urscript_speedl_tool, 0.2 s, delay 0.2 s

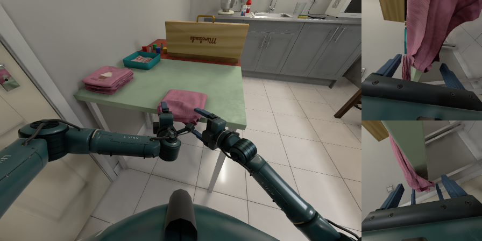R 63 390 410, -60 16 79, -4 97 -23, 93. L -73 389 447, -19 22 96, -6 97 -23, 96. Base. Head 0 43. Camera 1190, 0 68 73, 100 0 0

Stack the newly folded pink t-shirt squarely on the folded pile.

speedl(in_tool([0.036, -0.014, 0.025, 0.00, 0.00, 0.00]), a=5) # right
rq_move(39) # right
speedl(in_tool([0.017, -0.010, 0.034, 0.00, 0.00, 0.00]), a=5) # left
rq_move(33) # left
set_base([0.000, 0.000, 0.00])
set_head([0.00, 0.00])
